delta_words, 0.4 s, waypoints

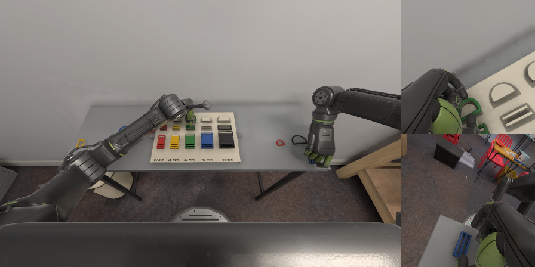R 422 548 250, 14 99 -4, -14 -2 -99, 32, tips 16 14 109, 16 80 109, 6 43 74, -10 40 66, -22 39 60. L -38 549 426, 17 99 1, 0 1 -100, 16, tips 18 -25 107, 18 -67 108, 6 -45 64, -10 -42 58, -22 -41 52. Base. Head 0 57. Camera 570, 0 84 54, 100 0 0

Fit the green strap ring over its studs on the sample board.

R right 0 open 1t500499500i500500500m500500500r500500500l500501500 L left 2 down 1 away 1 tipnear 1 cw 1 tipright 1 close 15t500498499i501505498m500500500r500500500l500500500
